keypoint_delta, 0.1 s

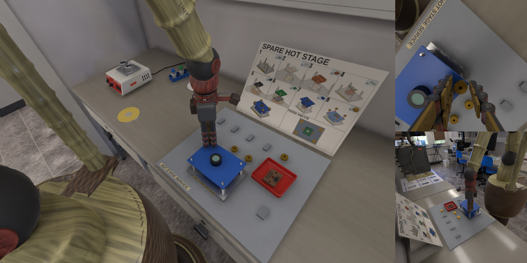R -11 504 435, 0 100 0, 3 0 100, 31. Base. Camera 615, -8 73 68, 99 10 0

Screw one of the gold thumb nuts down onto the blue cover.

R500500500501499510500499488 B500500500
